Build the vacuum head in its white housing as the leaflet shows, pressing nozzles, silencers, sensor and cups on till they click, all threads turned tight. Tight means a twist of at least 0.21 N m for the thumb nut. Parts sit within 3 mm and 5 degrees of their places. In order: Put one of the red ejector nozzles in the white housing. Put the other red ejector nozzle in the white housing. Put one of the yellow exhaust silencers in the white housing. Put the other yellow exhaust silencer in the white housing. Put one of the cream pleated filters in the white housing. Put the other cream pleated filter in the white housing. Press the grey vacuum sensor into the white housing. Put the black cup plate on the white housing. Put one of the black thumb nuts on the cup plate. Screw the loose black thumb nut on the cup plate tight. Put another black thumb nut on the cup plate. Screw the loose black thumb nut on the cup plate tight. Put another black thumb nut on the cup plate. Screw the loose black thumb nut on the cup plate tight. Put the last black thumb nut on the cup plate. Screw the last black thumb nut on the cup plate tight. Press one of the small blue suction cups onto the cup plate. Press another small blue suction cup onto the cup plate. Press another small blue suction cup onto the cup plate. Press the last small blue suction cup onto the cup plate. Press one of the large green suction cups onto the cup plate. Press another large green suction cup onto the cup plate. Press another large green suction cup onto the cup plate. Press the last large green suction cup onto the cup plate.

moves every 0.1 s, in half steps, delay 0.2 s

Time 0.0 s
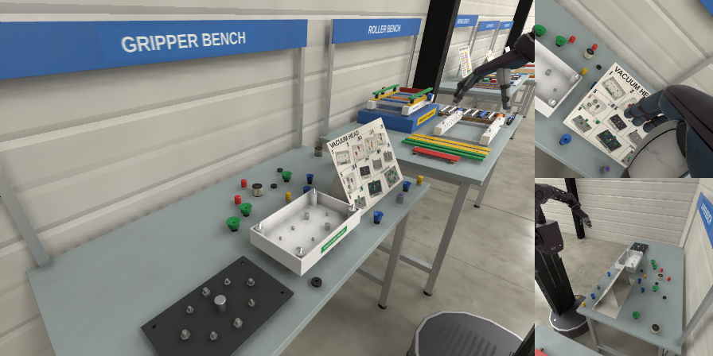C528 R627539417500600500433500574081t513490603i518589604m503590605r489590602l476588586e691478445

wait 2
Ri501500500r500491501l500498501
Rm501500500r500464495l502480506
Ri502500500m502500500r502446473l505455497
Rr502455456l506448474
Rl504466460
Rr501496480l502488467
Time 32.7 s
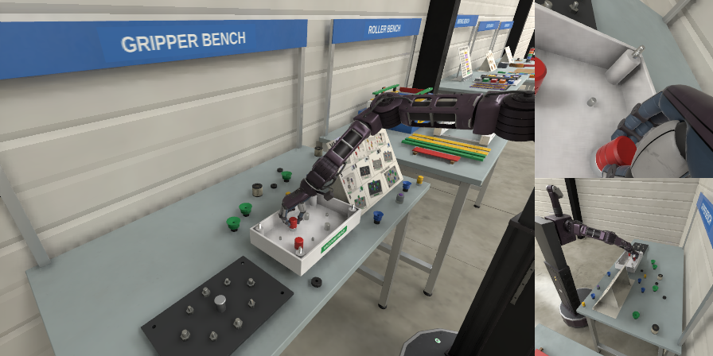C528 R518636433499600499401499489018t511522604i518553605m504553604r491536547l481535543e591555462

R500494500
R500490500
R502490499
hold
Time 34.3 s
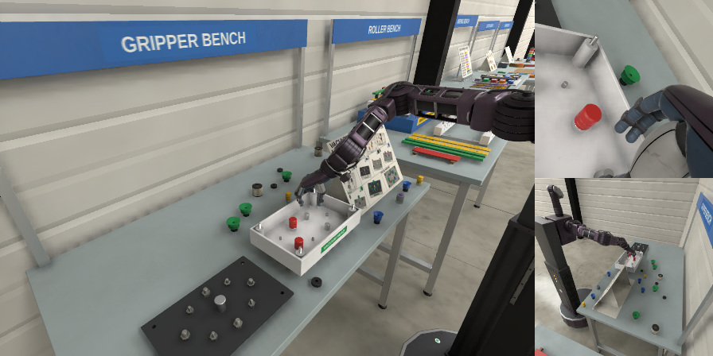C528 R534621440499600500402499518042t512512604i519566606m504566605r491535552l482533546e604549474

R580492530499540498500l500500501
R580492530500542500500l501500501
R579494529502542499500l501500501
R574496525501540497500l500500501e538504516
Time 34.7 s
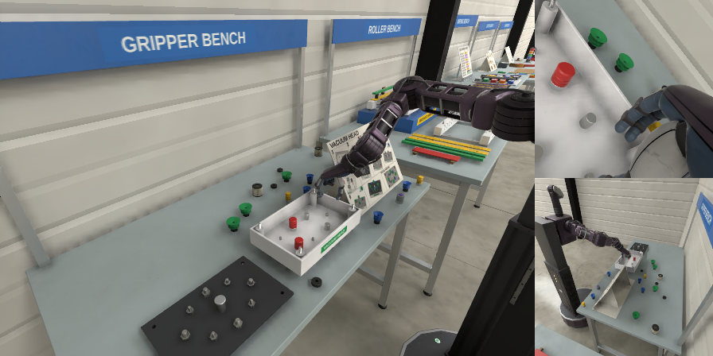C528 R553619447499600500413499549042t513512604i519567606m505566605r491534555l482533548e617546480

R570500522501540497500l500500501e531500512
R563502522501540497500l500500502e517490504
R558506525501542497500e504476500
R552508527499542498500e502472499
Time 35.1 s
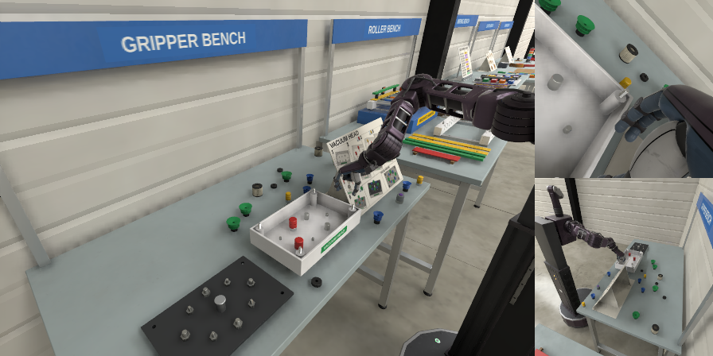C528 R565618452499600500428499569042t513512604i519567606m505566605r491534555l482533549e622546483

R548510532500540500500e498466497
R548512536502540499500e499466498
R551514541501540497500e500468496
R553512545501540497500e506466499
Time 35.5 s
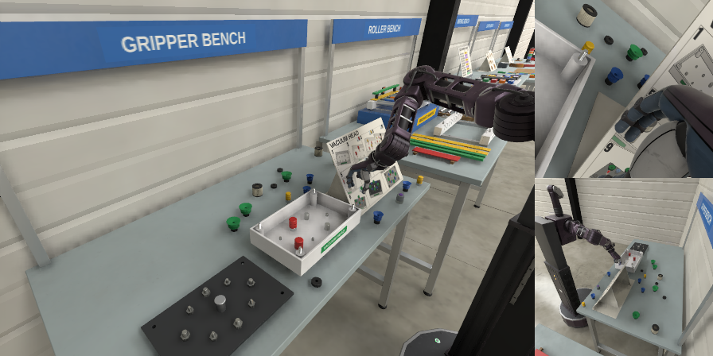C528 R576620458499600500451500587042t513512604i519567606m505566605r491534555l482533550e623540483

R556510545500540500500e508464497
R561510545500540500500e503464493
R565510544502540499500e499462491
R565510544502540499500e496464490
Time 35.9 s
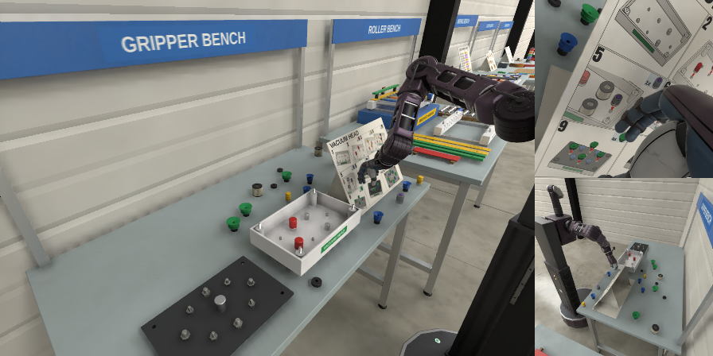C528 R587623468500600500478500597042t513512604i519567606m505566605r491534555l482533550e624533482

R564510543500540500500e496468490
R564508543500540500500
R566510542501540497500
R565508540501540497500
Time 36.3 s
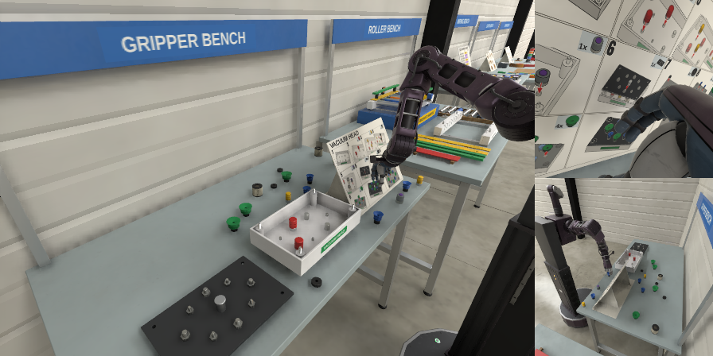C528 R603625479499600500510500599042t513512604i519567606m505566605r491534555l482533550e624524480

R563508541500540500500
R562508539500540500500
R563510541502540499500
R563510541502540499500
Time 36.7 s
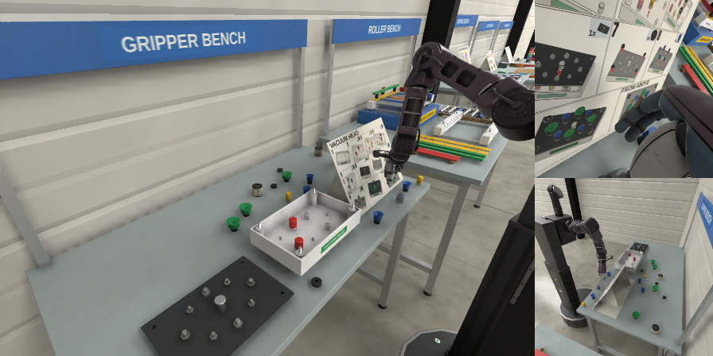C528 R616627487500600500538500593042t513512604i519567606m505566605r491534555l482533550e627522480

R563508541500540500500
R562508539499540498500e517500504
R562508539499540498500
R562508539500540500500
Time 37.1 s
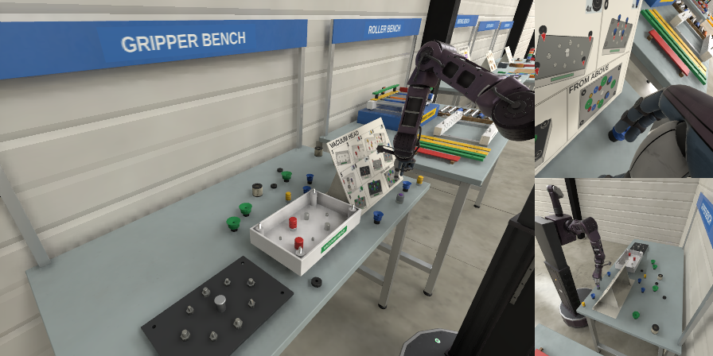C528 R628629495500600500560500580042t513512604i519567606m505566605r491534555l482533550e629521480

R562508539502540499500
R560508540502540499500
R560508540502540499500
R562508539500540500500e510520508
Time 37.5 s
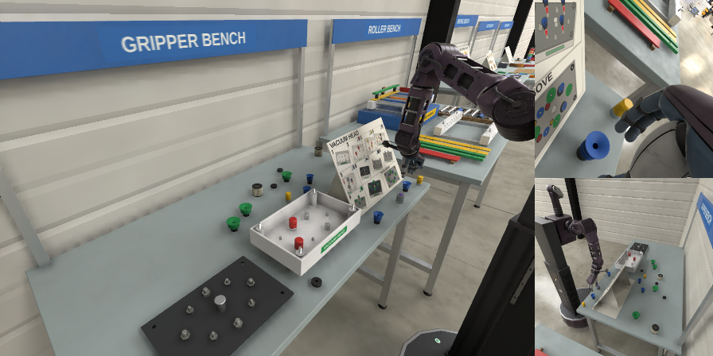C528 R641631504500600500581500559042t513512604i519567606m505566605r491534555l482533550e631522481

R562508539499540498500e518522510
R562508539499540498500e529528513
R555506539502536499500e559528515
R542504530500528500500e630534516
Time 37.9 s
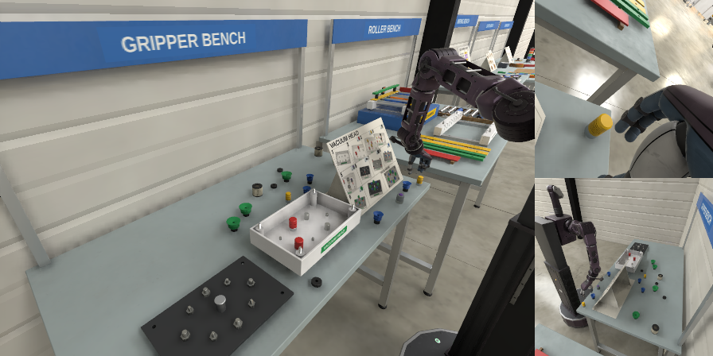C528 R654633513500600499594500533042t513512604i519567606m505566605r491534555l482533550e633525482

R538504519500522500500e643544510
R534506509502518499500e585536501
R517502504502510499500e526520500
R499500498
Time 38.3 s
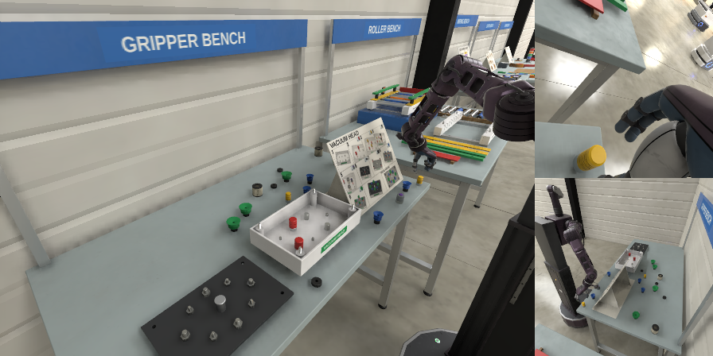C528 R664635520500600499599500513042t513512604i519567606m505566605r491534555l482533550e657534485

hold
hold
hold
hold
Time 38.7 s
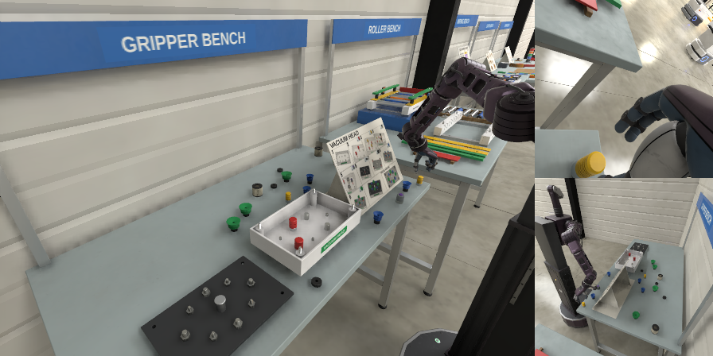C528 R664635520500600499599500511042t513512604i519567606m505566605r491534555l482533550e658534485

hold
R497496499
R497496499
hold
hold
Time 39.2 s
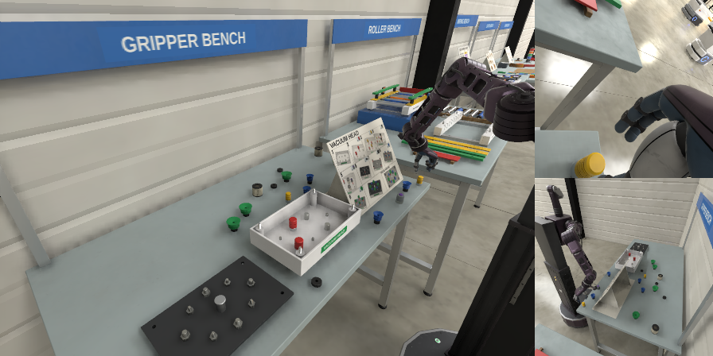C528 R664635520500600500599500511042t513512604i519567606m505566605r491534555l482533550e658534485

R500520496t500505500i501495500m500495500
R500542496e518548503
R500550496t500505500i500494500m500495500e538566500
R501544494t500504500i500494500m500495500e543566497
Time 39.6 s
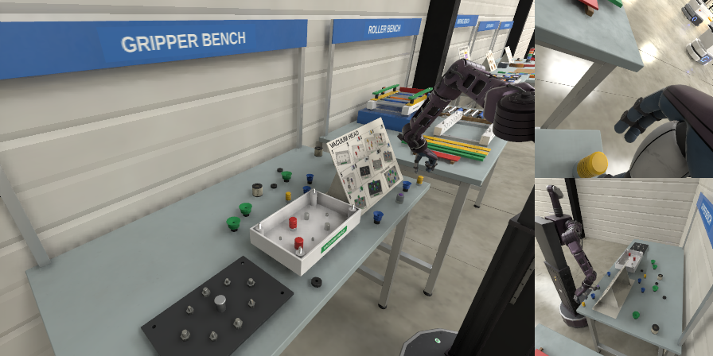C528 R664638520500600499599500512038t513514604i520564606m505564605r491534555l482533550e657535485

R500528496t500504500i500494500m500495500e527548495
R498514497502500499500t500504500i500494500m500495500e514526496
R498506497t500504500i500494500m500495500
Rt500504500i500494500m500495500
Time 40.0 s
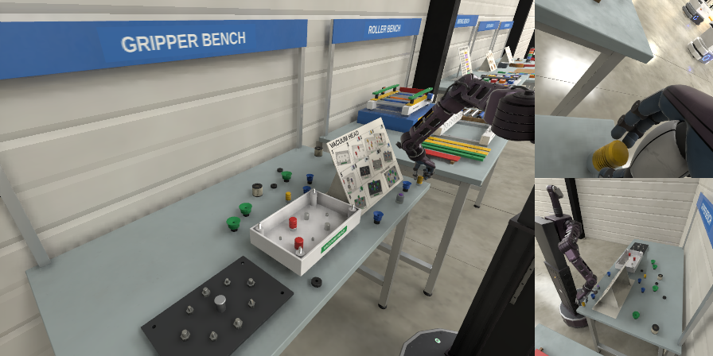C528 R664646520500600499599500511026t513519604i520557606m505558605r491534555l482533550e665547485

Rt500504500i500494500m500495500
Rt500504500i500493500m500495500
Rt500501500i500497499m500499500
Rt500506499i499497499m500498499l501500499
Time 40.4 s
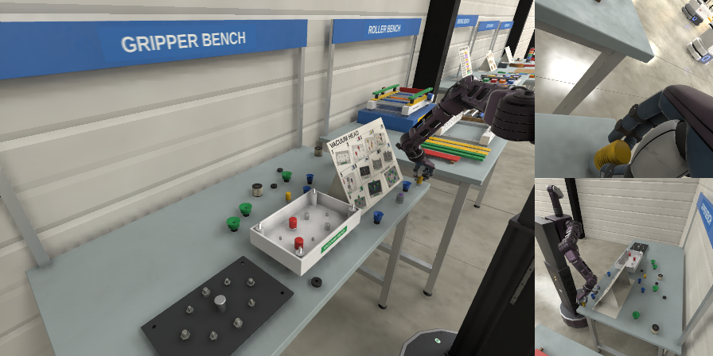C528 R664646520500600500599500511018t513522605i520552606m505552606r491534555l482533550e665548484

Rt501511497i498496498m500497498r500500498l501500498
Rt501514496i498494498m500495498
R498494497r500500498l501500498
R493472493500494500500t501513496i499491497m500494497r500500498l500500498
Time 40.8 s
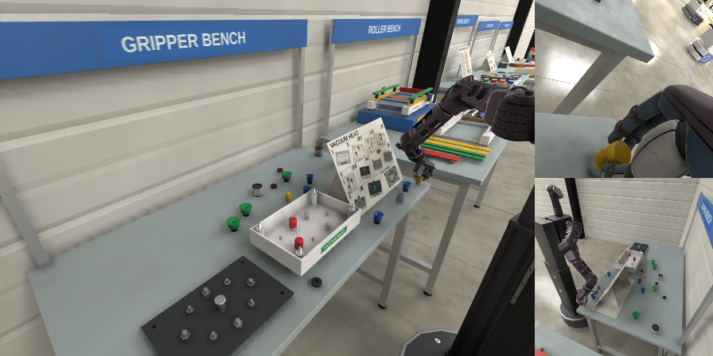C528 R664646520500600500599500511016t513523605i520551606m505552605r491534554l482533549e665548484

R485448488500488500500t501513497m500493497r500500498
R469436477500476500500r500500498l500500498
R454440467500466500500
R444452459500460500500r500500498l501501498e463434497
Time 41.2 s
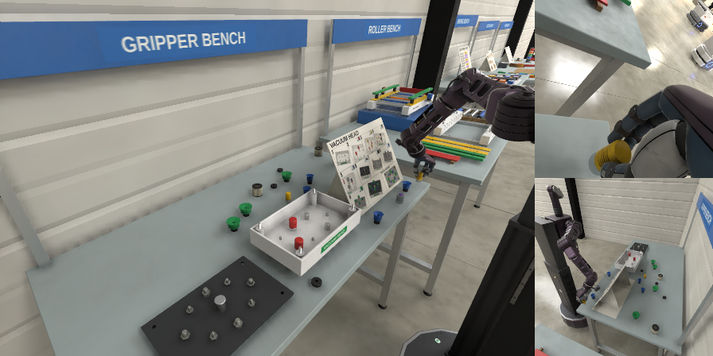C528 R662639518500600500598500518015t513523604i520550606m505551605r491534552l482533547e665543484

R441464459500460500500
R440474460500460500500
R437478459500458500500i498493498m499494498r500501498l500500498
R438480456498458501500e480484498
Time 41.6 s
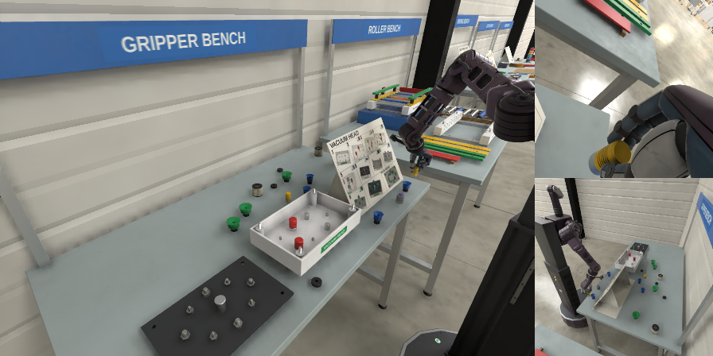C528 R650630511500600500590499544015t513523605i521550606m505551605r492534550l483534545e659529484

R438482456498460501500e478490499
R437486459500460500500e479494501
R435486460500460500500t502513496i499492497r500501499l500501500e460490499
R434486458500460500500e448484497
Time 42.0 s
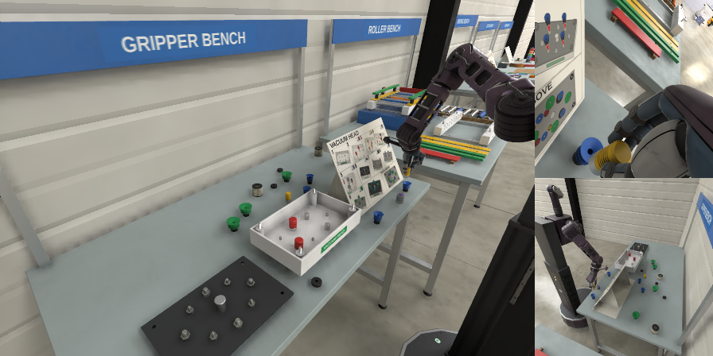C528 R637626502500600500573500569015t513523605i520550606m505551605r492535548l482534543e654525483

R436488457500460500500
R436488457500460500500
R437488459500458500500
R437488459500458500500e460496496
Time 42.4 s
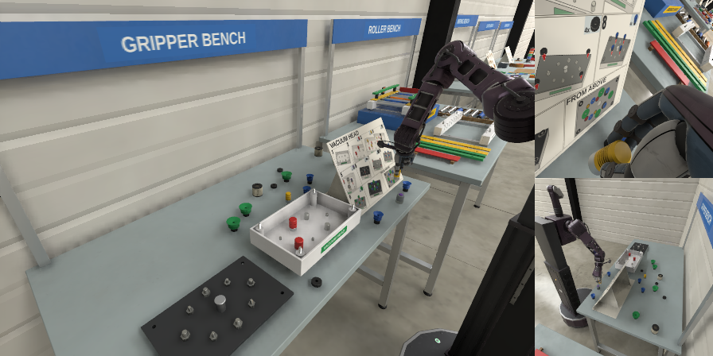C528 R622623493501600500546500589015t513523604i521550606m505551605r492536548l482535543e644523483

R437490459500460500500e456496494
R436492457498460501500
R437492459499458503500
R438490461501458502500e464500494
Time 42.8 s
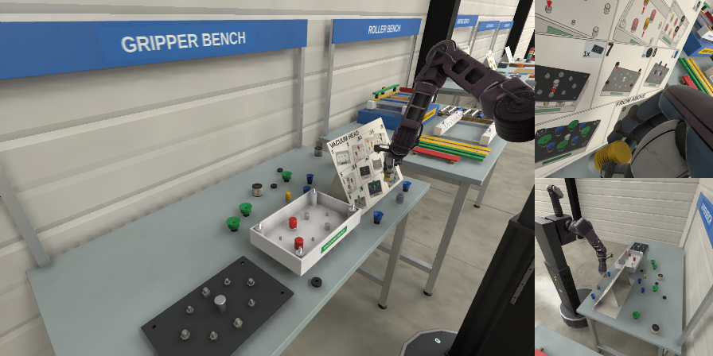C528 R611622486501600500522500598015t513523604i521550606m505551605r492536548l482535543e638522482

R437492459500460500500e457500491
R437494459500460500500e465506493
R437494459500458500500e477512498
R440492460501458502500
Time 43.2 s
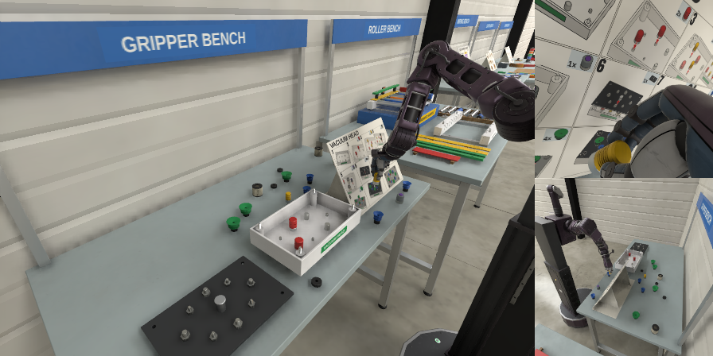C528 R597620478501600500492500600015t513523604i521550606m505551605r492536548l482535543e630522481

R440492457500460500500
R445492457500460500500
R447492453498458501500
R450490453499458503500
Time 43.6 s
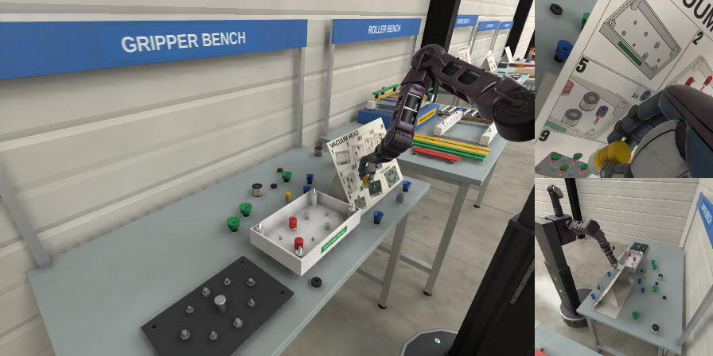C528 R583618469501600501460500592015t513523604i521550606m505551605r492536548l482535543e625525480

R452490452500460500500
R452492452500460500500
R452492452500458500500
R452494452498458501500
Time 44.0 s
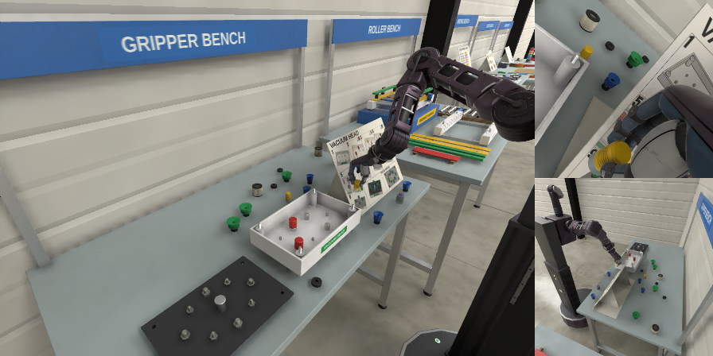C528 R574617461501600500438500578015t513523604i521550606m505551605r492536548l482535543e622527480

R453494454498460501500
R452498452499460503500
R452500452501460502500
R453504451500458500500
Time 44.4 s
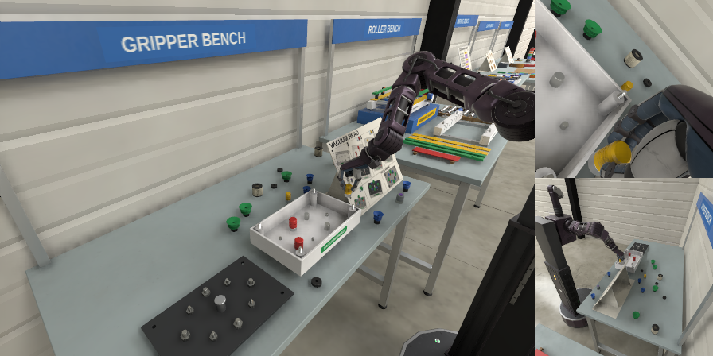C528 R563616450500600500416500554015t513523604i521550606m505551605r492536548l482535543e617530479

R455506450500458500500
R455506450498458501500
R455506450498460501500
R455506450500460500500
